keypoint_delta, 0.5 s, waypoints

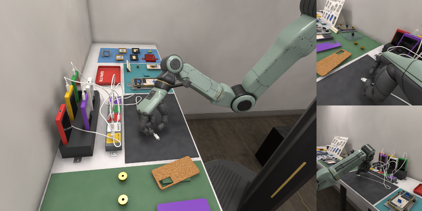R 35 509 489, 22 93 -30, -83 2 -55, 7, tips 23 37 129, 24 75 131, 8 52 89, -14 48 80. Base. Camera 532, 5 61 79, 100 -9 0

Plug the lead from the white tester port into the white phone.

R501526500495500497502500502t500500500i500500500m500500500r500500499 B500500500
